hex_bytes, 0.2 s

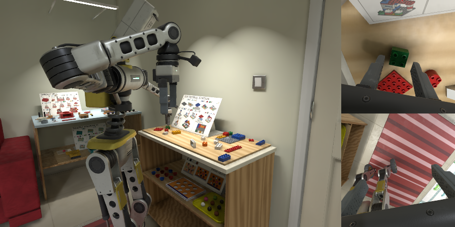R -6 91 615, 0 100 0, -22 0 -98, 110. L -32 382 1624, 0 100 0, 28 0 -96, 46. Base. Camera 442, 0 18 98, 100 2 0

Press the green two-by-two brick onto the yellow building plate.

800800800800800800000800800800800800800943800800800
